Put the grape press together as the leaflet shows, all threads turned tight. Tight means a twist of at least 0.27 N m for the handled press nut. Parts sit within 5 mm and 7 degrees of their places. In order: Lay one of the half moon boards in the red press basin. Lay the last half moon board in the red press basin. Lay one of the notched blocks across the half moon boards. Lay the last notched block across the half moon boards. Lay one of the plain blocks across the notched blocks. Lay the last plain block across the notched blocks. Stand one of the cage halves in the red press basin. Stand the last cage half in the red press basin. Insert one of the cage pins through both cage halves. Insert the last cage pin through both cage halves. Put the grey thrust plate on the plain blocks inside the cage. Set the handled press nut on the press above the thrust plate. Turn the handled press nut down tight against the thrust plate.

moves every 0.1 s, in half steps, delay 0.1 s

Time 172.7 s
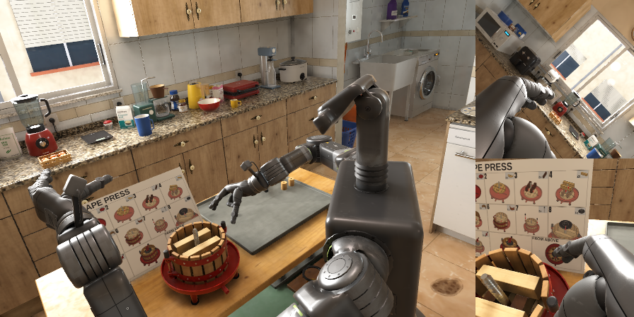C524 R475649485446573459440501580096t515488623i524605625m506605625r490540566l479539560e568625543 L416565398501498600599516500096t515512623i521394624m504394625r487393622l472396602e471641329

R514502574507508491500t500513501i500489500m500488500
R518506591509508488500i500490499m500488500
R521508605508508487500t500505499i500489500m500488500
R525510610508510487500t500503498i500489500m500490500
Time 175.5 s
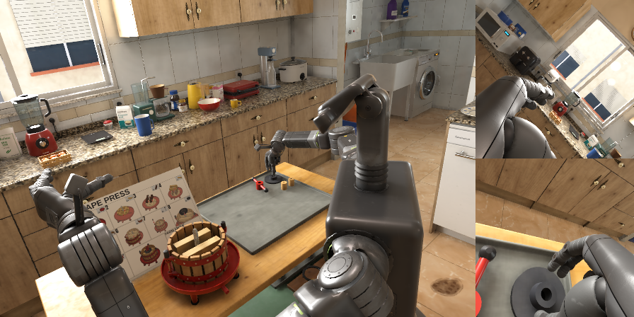C524 R526683621498600499479501598050t515514624i524579625m506580625r490540566l479539559e589620545 L416565398501499600599516500096t515512623i521394624m504394625r487393622l472396602e471641329

hold
hold
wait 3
R499494496
R498494494
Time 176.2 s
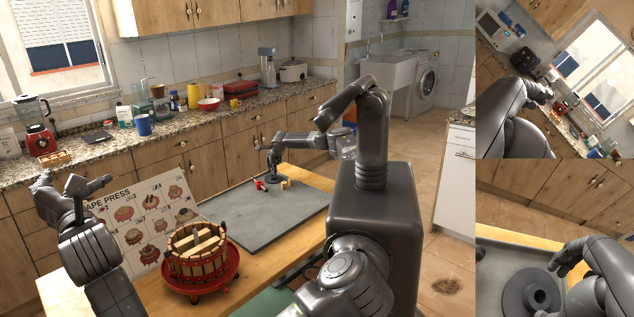C524 R528684624499600500480500598050t515514624i524579625m506580625r490540566l479539559e588620545 L416565398501499600599516500096t515512623i521394624m504394625r487393622l472396602e471641329

hold
hold
hold
R501506497499500498500
R503516497
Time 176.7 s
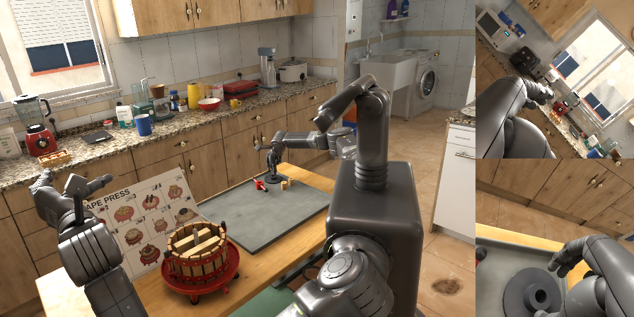C524 R527684623499600500480500598050t515514624i524579625m506580625r490540566l479539559e588620545 L416565398501499600599516500096t515512623i521394624m504394625r487393622l472396602e471641329

R502528495
R503530497502500499500
R503524497
R501516497
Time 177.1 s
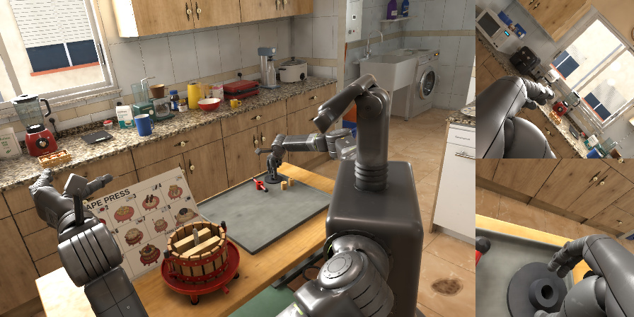C524 R528689623500600499480501598050t515514624i524579625m506580625r490540566l479539559e587622545 L416565398501499600599516500096t515512623i521394624m504394625r487393622l472396602e471641329

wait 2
R501498497
hold
Rt500503500i500497500m500497500
Rt500505500i500495500m500495500
